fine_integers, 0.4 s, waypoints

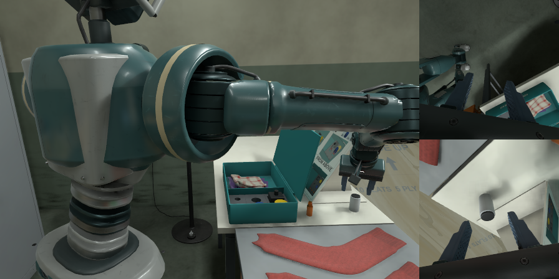R 607 -376 909, 43 10 -90, -20 98 1, 59. L 332 267 1125, 0 0 -100, 99 -17 0, 50. Base. Camera -284 -481 1309, 77 58 -28, 60 -80 -3
60741,-37636,90888,-2656,26741,798,5851,33155,26678,112509,-23975,-20265,-66,4989,0,0,0

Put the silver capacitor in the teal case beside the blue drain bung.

62022,-37616,88216,-2662,26736,790,5434,33152,26684,112499,-23975,-20263,-62,4989,4,17,0
